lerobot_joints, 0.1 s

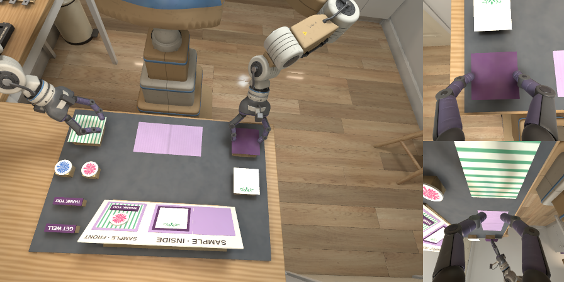R joints 84 31 -79 76 -72 15 -44, 469 -140 88, 0 53 -85, -100 0 0, 25, tips 0 -21 146, 0 20 146. L joints 76 54 -79 114 -73 -34 -129, 466 322 53, 50 0 -87, 0 -100 0, 72, tips 0 44 146, 0 -44 146. Torso joints 457. Base. Camera 779 151 718, -40 7 -91, -4 99 10
{"right_j1.pos": 84.3, "right_j2.pos": 31.3, "right_j3.pos": -79.0, "right_j4.pos": 75.9, "right_j5.pos": -72.5, "right_j6.pos": 14.7, "right_j7.pos": -44.0, "right_grip.pos": 20, "right_thumb_x.pos": 0.0, "right_thumb_y.pos": -21.2, "right_thumb_z.pos": 146.1, "right_index_x.pos": 0.0, "right_index_y.pos": 20.4, "right_index_z.pos": 146.5, "left_j1.pos": 76.1, "left_j2.pos": 54.3, "left_j3.pos": -79.0, "left_j4.pos": 113.6, "left_j5.pos": -73.3, "left_j6.pos": -34.0, "left_j7.pos": -128.7, "left_grip.pos": 57, "left_thumb_x.pos": 0.0, "left_thumb_y.pos": 44.5, "left_thumb_z.pos": 146.1, "left_index_x.pos": 0.0, "left_index_y.pos": -43.6, "left_index_z.pos": 146.5, "t1.pos": 456.8, "forward.pos": 0.0, "left.pos": 0.0, "turn_left.pos": 0.0}

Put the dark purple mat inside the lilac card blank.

{"right_j1.pos": 84.3, "right_j2.pos": 31.2, "right_j3.pos": -79.0, "right_j4.pos": 75.9, "right_j5.pos": -72.4, "right_j6.pos": 14.7, "right_j7.pos": -44.0, "right_grip.pos": 20, "right_thumb_x.pos": 0.0, "right_thumb_y.pos": -21.4, "right_thumb_z.pos": 146.3, "right_index_x.pos": 0.0, "right_index_y.pos": 21.0, "right_index_z.pos": 147.1, "left_j1.pos": 76.3, "left_j2.pos": 54.3, "left_j3.pos": -78.9, "left_j4.pos": 113.6, "left_j5.pos": -73.4, "left_j6.pos": -33.8, "left_j7.pos": -128.6, "left_grip.pos": 45, "left_thumb_x.pos": 0.0, "left_thumb_y.pos": 39.7, "left_thumb_z.pos": 146.0, "left_index_x.pos": 0.0, "left_index_y.pos": -33.1, "left_index_z.pos": 145.5, "t1.pos": 456.8, "forward.pos": 0.0, "left.pos": 0.0, "turn_left.pos": 0.0}
